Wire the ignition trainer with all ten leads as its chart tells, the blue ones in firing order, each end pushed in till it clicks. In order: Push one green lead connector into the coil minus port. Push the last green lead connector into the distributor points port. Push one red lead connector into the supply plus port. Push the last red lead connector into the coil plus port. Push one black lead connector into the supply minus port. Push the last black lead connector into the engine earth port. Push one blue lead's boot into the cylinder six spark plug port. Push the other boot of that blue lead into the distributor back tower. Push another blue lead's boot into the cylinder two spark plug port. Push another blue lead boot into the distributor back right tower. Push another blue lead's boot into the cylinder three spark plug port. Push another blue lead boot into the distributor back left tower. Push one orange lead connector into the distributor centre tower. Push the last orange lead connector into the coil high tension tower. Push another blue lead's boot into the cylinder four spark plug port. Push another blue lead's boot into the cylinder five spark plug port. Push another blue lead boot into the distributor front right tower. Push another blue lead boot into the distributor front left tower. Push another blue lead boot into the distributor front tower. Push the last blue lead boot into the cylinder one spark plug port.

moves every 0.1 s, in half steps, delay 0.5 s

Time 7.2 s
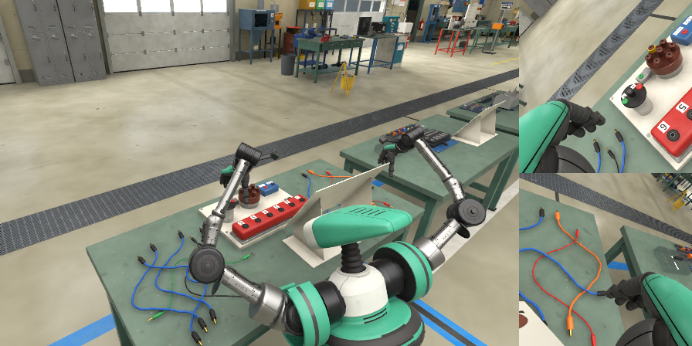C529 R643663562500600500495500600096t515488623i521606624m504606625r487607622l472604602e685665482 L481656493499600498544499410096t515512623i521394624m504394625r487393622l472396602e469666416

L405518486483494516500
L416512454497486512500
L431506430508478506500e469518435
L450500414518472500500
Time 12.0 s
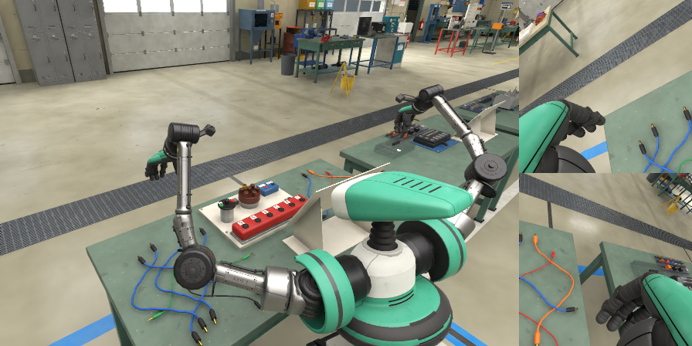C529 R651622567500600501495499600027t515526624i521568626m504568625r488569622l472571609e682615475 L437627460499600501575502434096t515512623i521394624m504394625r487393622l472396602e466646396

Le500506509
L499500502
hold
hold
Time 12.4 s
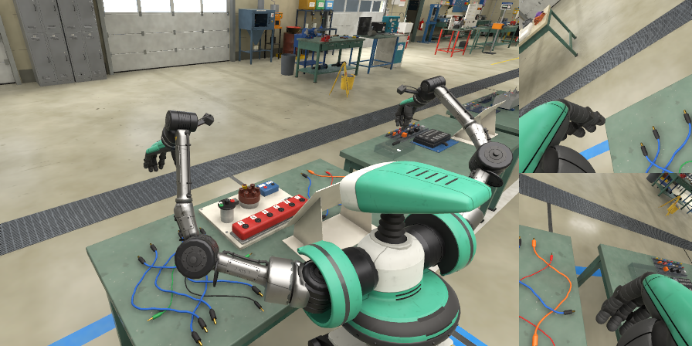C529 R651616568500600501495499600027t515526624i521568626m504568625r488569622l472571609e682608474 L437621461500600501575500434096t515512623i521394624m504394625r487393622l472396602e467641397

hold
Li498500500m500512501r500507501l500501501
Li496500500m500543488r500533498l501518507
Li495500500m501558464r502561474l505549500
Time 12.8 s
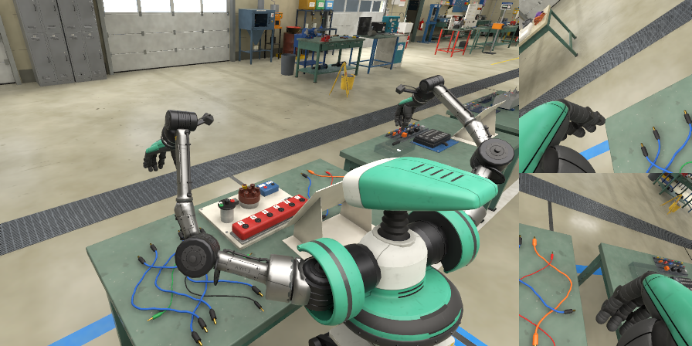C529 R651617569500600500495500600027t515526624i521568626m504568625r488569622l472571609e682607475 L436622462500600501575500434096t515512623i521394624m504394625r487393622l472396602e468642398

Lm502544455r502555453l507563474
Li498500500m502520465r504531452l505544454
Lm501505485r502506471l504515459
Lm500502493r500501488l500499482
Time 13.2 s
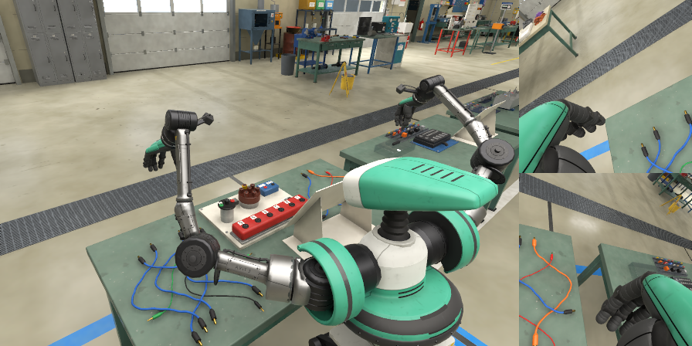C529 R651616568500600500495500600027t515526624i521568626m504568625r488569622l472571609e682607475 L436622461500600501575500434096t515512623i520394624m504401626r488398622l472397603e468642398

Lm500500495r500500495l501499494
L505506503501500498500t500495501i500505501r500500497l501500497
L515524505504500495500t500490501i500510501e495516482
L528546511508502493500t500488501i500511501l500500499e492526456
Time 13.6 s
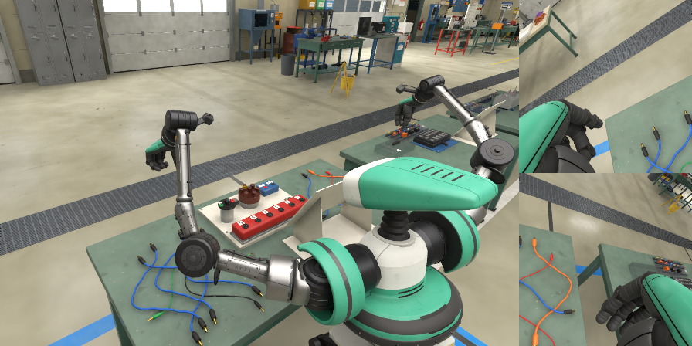C529 R651616568500600500495500600027t515526624i521568626m504568625r488569622l472571609e682607475 L436621461500600501575501434072t515512623i516395624m506455580r490460574l478463572e468642398

L540568514511502490500t500489500i500513496e492534443
L549580519512502488500t500489494i500513488e495540440
L552586522512502488500t500488487i501514483e499536442
L552586522510502489500t501489484i501510487e502528439
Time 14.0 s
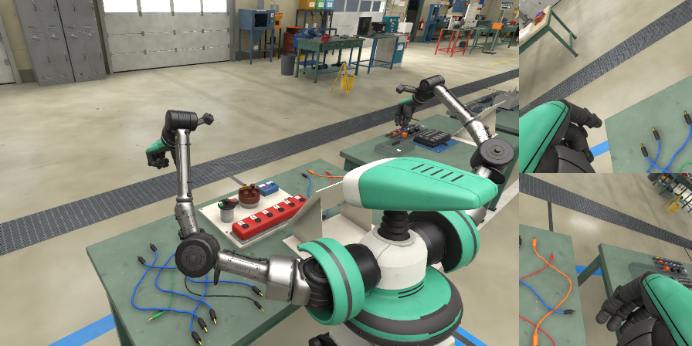C529 R651616568500600500495500600027t515526624i521568626m504568625r488569622l472571609e682607475 L437623462501600501575500434068t515509624i516398625m506456574r490460566l479461560e467643396

L553586523510502489500t501491488i501510494e505520443
L553586523510502487500t501489493i501510498e507516448
L552588522512502488500t500490497i500505499
L551586524511502490500t501490499i501505500
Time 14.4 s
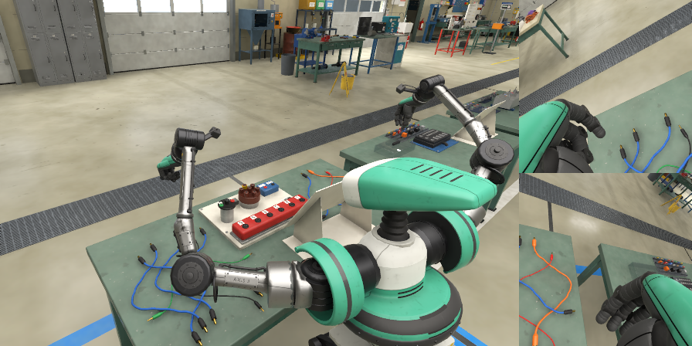C529 R651616568500600500495500600027t515526624i521568626m504568625r488569622l472571609e682607475 L446638466508599509574500433042t515493622i516417617m506456574r490460566l479461560e466651384

L551586524511502490500t500500499i500501500
L551588524510502489500t500498498i501507497m500501498r500500498l500500498
L552588522510502489500t500503500i500502500m500501500r499500500l501500500
L552588522511502490500t500498501m500500501r500500501
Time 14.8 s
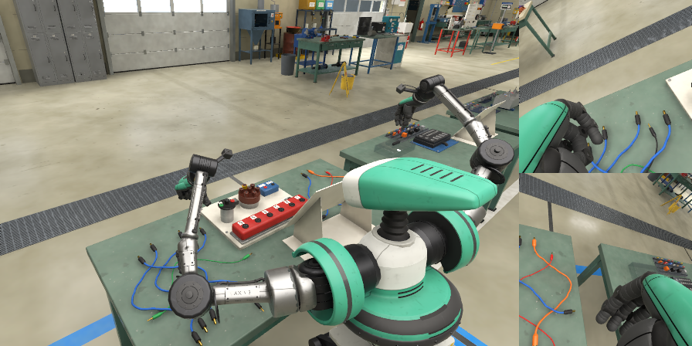C529 R651616568500600500495500600027t515526624i521568626m504568625r488569622l472571609e682607475 L458657471516597516573499432022t517480607i517430608m506456574r490460566l479461560e467655372

L551586524511502490500t501497501r500500501l500500501
L551588524511502490500t501492498i501507497m500500499r500500499l500500499
L551590524509500491500t500499500i500501500m500500501r499500500l500501500
L547590522508500493500t500497499i500503499m500500499r500500499l500500499
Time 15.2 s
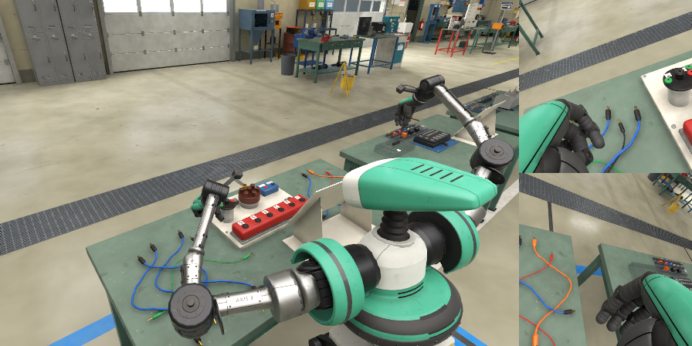C529 R651616568500600500495500600027t515526624i521568626m504568625r488569622l472571609e682607475 L467674476522595522573499431016t517476606i517433607m506456574r490460566l479461559e469654367

L543590520510500494500t500502501i500497502m500500501r500500501l500500501
L538588518508500493500i500498501
L527580513504500495500
L516564508504500497500
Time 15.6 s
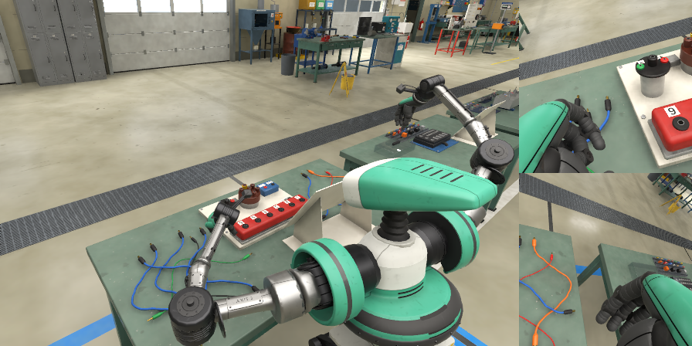C529 R651616568500600500495500600027t515526624i521568626m504568625r488569622l472571609e682607475 L480695482530591530571499430009t518471605i518437606m506457573r490460565l479461559e469658366

L510546502e502514505
L504528500
L500512500
hold
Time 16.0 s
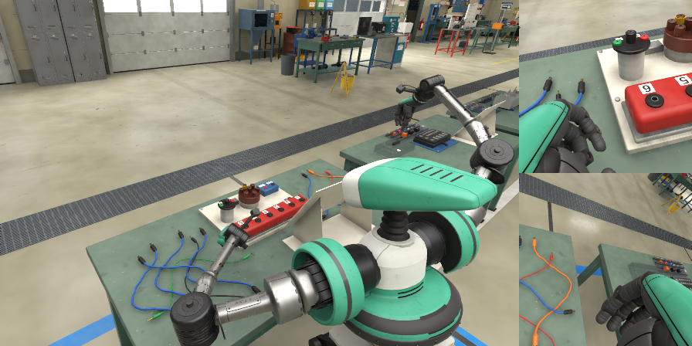C529 R651616568500600500495500600027t515526624i521568626m504568625r488569622l472571609e682607475 L489714486535587534571499429011t518472606i518435608m506457574r490460566l478461560e470667370

hold
hold
hold
L500500500t499502500i499498500
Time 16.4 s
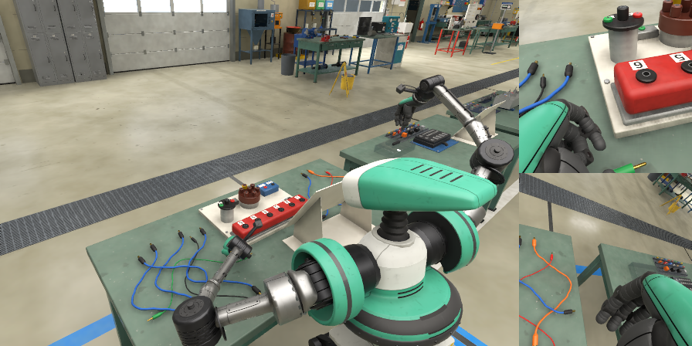C529 R651616568500600500495500600027t515526624i521568626m504568625r488569622l472571609e682607475 L491723487536587535571500429011t518472606i518435608m506457574r490460566l478461560e470670371

L503504504
L505508504t500501500
L505508504500498500500i500499500
L505508504
L505508503
L505508503503500499500
L505508504
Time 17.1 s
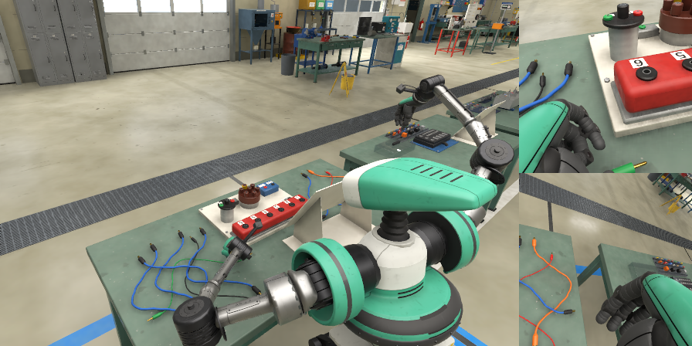C529 R651616568500600500495500600027t515526624i521568626m504568625r488569622l472571609e682607475 L491724488535587535571500429014t517474606i517433608m506457574r490460566l478461560e470671371

L505510504
L505510504500498500500
L504510502
L502510501
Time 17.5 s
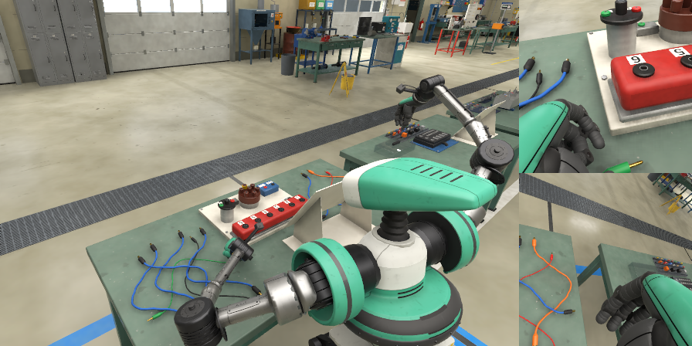C529 R651616568500600500495500600027t515526624i521568626m504568625r488569622l472571609e682607475 L492726488535587535571500430014t517473606i517432608m506457574r490460566l478461560e471673372

L502510501501500498500
L500510500
L500510500
L500510500
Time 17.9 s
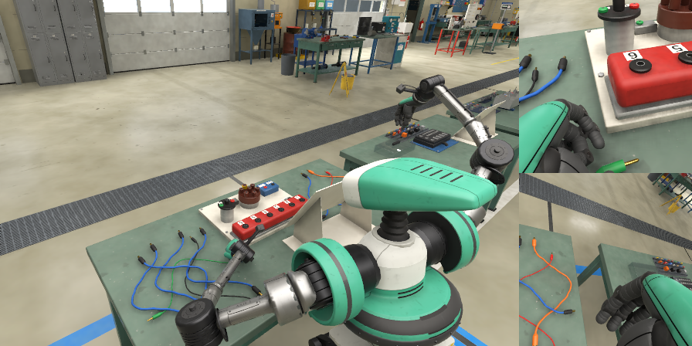C529 R651616568500600500495500600027t515526624i521568626m504568625r488569622l472571609e682607475 L493728490535586537572500430014t517473606i517432608m506457574r490460566l478461560e471675373

L500510500
L500510500
L500510500
L500500500l501500499
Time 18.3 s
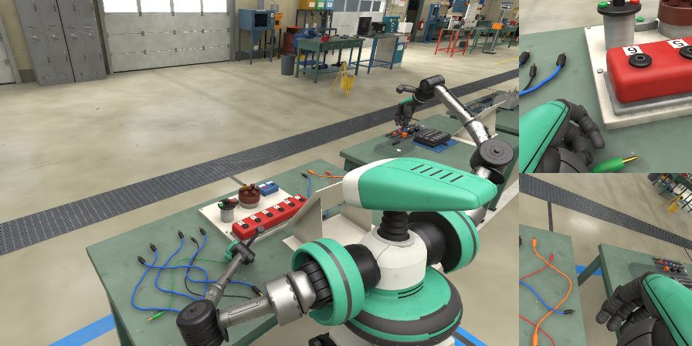C529 R651616568500600500495500600027t515526624i521568626m504568625r488569622l472571609e682607475 L494731490536586537572500430014t517473606i517432608m506457574r490460566l478461560e472676373

hold
hold
L500500500
hold
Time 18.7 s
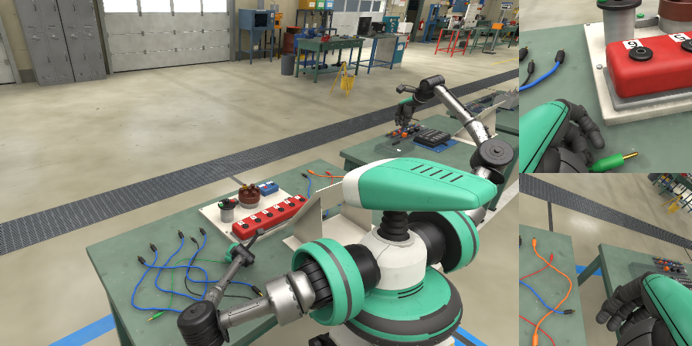C529 R651616568500600500495500600027t515526624i521568626m504568625r488569622l472571609e682607475 L494733490536586537572500430014t517473606i517432608m506457574r490460566l478461560e472677373

hold
hold
L501502498t500497500i500503500
Lt500495500i500505500
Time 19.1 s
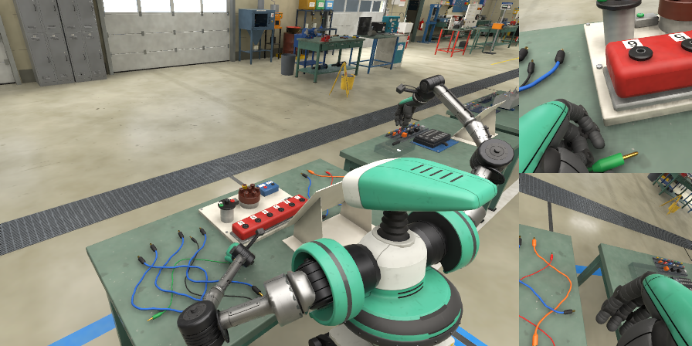C529 R651616568500600500495500600027t515526624i521568626m504568625r488569622l472571609e682607475 L494732490536586537572500430014t517473606i517432608m506457574r490460566l479461559e472677373

L500502500
L500502500i501505500
Li501505500
Lt500499500i501505500
Lt500498500i500505500
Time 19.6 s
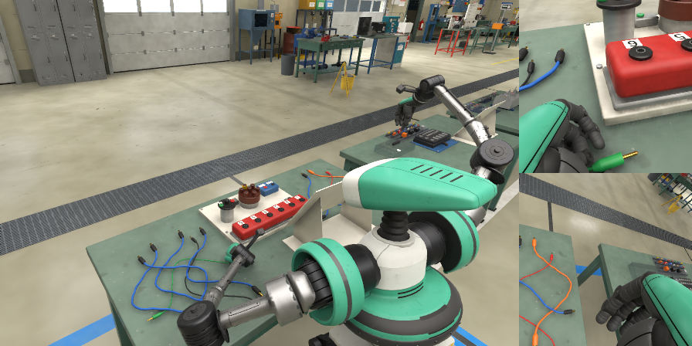C529 R651616568500600500495500600027t515526624i521568626m504568625r488569622l472571609e682607475 L494732490536586537572500430011t517471606i517435608m506457574r490460566l479461559e472677373

Lt500497500i500505500
Lt500502500i500505500
Lt500500499i500501499
Lt501497499i501503498m500500499r500500499
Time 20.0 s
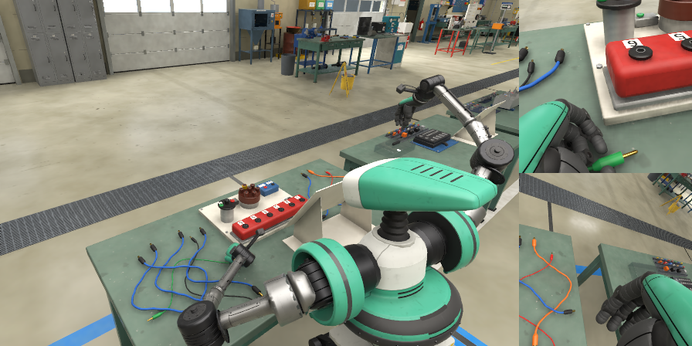C529 R651616568500600500495500600027t515526624i521568626m504568625r488569622l472571609e682607475 L494732490536586537572500430005t517468606i519441608m506457574r490460566l479461559e472677373

Lt501493498i501505497m500500497r500500497l500500498
Lt500493497i501506497l500500497
Lt500493497i501506497m500500497r500500497
Lm500500497r500500497l501499497
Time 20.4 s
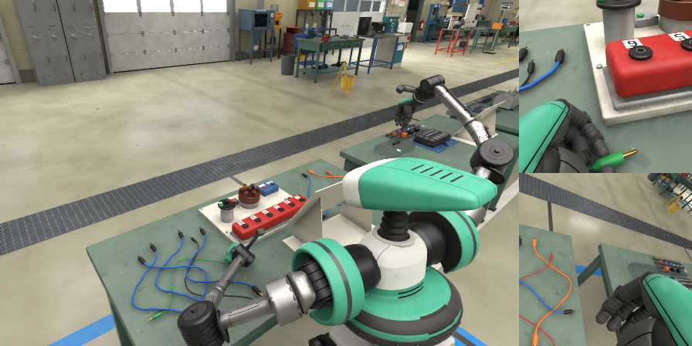C529 R651616568500600500495500600027t515526624i521568626m504568625r488569622l472571609e682607475 L494732490536586537572500430003t517468606i519445608m506457574r490460566l479461559e472677373

Lm500500497r500500497
Li501507496m500500497r500500497l501499498
Lm500500497r500500497l500500498
L500498500t501492497i502508496m500500497l500500498
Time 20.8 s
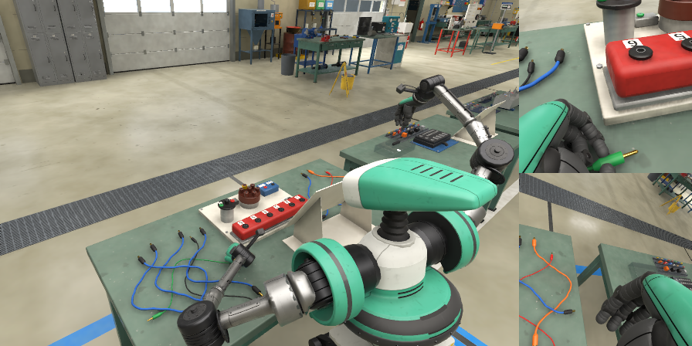C529 R651616568500600500495500600027t515526624i521568626m504568625r488569622l472571609e682607475 L494732490536586537572500430000t518466606i519445608m506457571r490460563l479461557e472677373

L505476504500500500500t501489495i502511494m500500497r500499497l500500498
L506448510500502500500t501488494m500500497l500499498
L504418515501504498500i501512493m500499498
L496398518503508499500r500499499l500499499
L487390518504512497500
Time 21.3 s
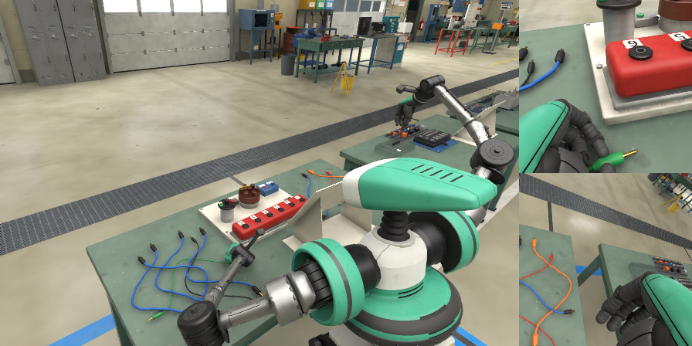C529 R651616568500600500495500600027t515526624i521568626m504568625r488569622l472571609e682607475 L494732490536586537572500430000t518466606i519445608m506457567r490460559l479460554e472677373

L477390516505514494500
L467394513507516490500m500499499r499498499
L461396513510520487500t501492496i502509494l500500499
L455400510513522482500t501493497i502508495
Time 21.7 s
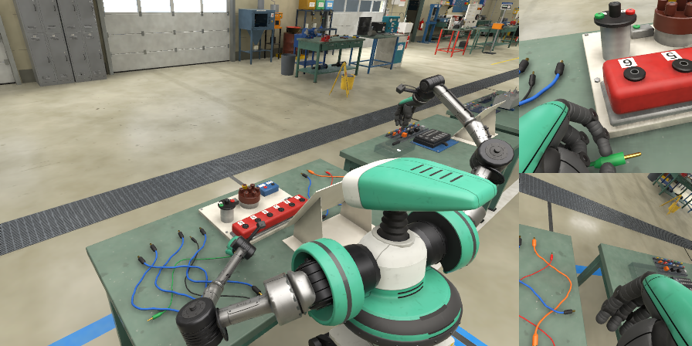C529 R651616568500600500495500600027t515526624i521568626m504568625r488569622l472571609e682607475 L494720492537586536571500429000t517465606i520445609m506456564r490459557l478459552e470673375

L453404506516522476500t501494497i502507495
L451410501518520471500i501507496
L450414498520518467500
L453418496522514464500t501493497e499504511
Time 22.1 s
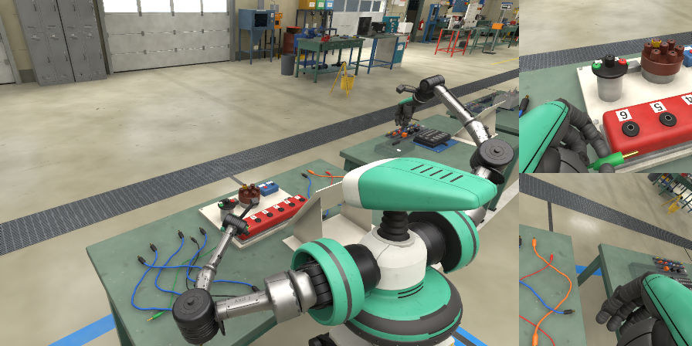C529 R651616568500600500495500600027t515526624i521568626m504568625r488569622l472571609e682607475 L489697495545582536562500422001t517465607i518445609m506455563r490458556l478458551e468666375

L455420492522510462500t501492496i502509495
L458424491521506459500
L461428488520504457500t501491496i502509494
L462430487521502455500t501490495i502510493
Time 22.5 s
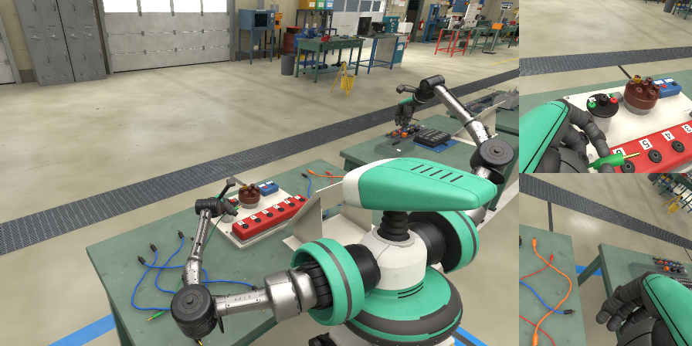C529 R651616568500600500495500600027t515526624i521568626m504568625r488569622l472571609e682607475 L479676497564568536550499413001t517466606i519445609m506455562r490457556l478458551e468665376

L463432485521500455500
L464434483521500455500t501489494i500511493
L466434482523500456500t501488493
L468434478523500456500e509534513
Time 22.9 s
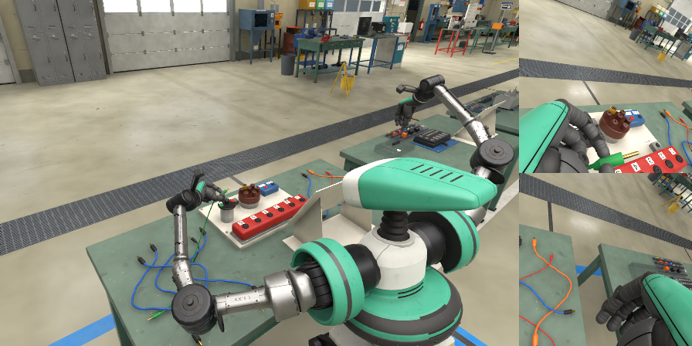C529 R651616568500600500495500600027t515526624i521568626m504568625r488569622l472571609e682607475 L470658495582541540544500410001t517466607i519445609m506455562r490457556l478458551e468667378

L469434477521500455500t502487493e513546519
L470434475520500457500e518552528
L470432470520500457500e521554534
L470426466520500458500t504487492e521546534
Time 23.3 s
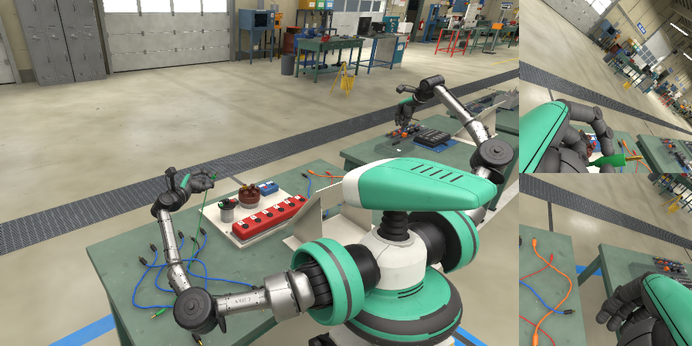C529 R651616568500600500495500600027t515526624i521568626m504568625r488569622l472571609e682607475 L463642492590505544544500410001t517466607i526446608m506455562r490457556l478458551e469671380

L471422462520500463500e513528524
L472416456518500466500e506512516
L472412451516500470500e502502514
L475408450511500476500
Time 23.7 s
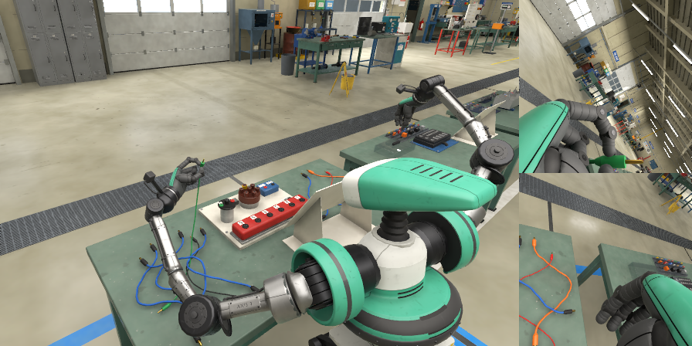C529 R651616568500600500495500600027t515526624i521568626m504568625r488569622l472571609e682607475 L456626487585469542544500410000t516466607i526447608m506455562r490457556l478458551e473681385

L477408450508502484500t503487493
L481414456506502492500
L487426467
L493444481501500498500
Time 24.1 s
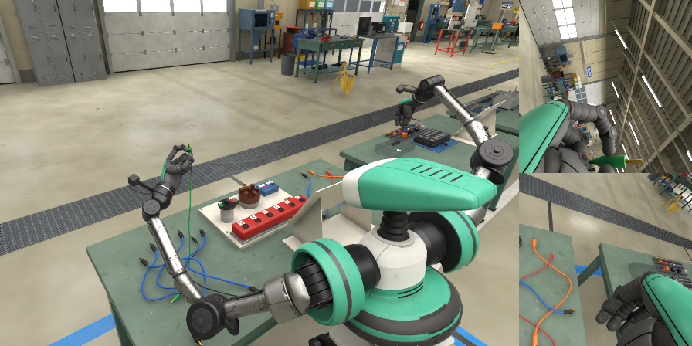C529 R651616568500600500495500600027t515526624i521568626m504568625r488569622l472571609e682607475 L449608479573442536544499410000t516466607i526447608m506455562r490457556l478458551e474685389

L497462492
L497480496
hold
hold
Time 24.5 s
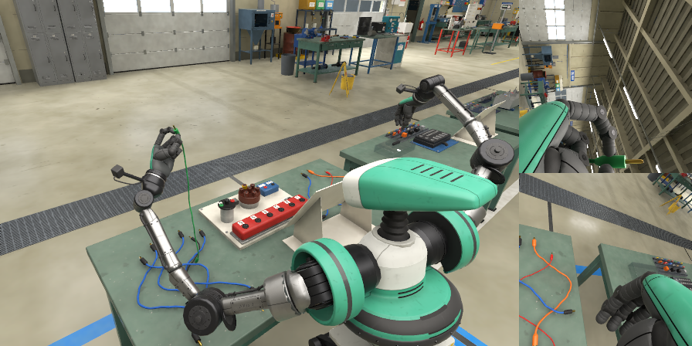C529 R651616568500600500495500600027t515526624i521568626m504568625r488569622l472571609e682607475 L444589469567434532543500410000t516466607i526447608m506455562r490457556l478458551e471677388

hold
hold
hold
hold
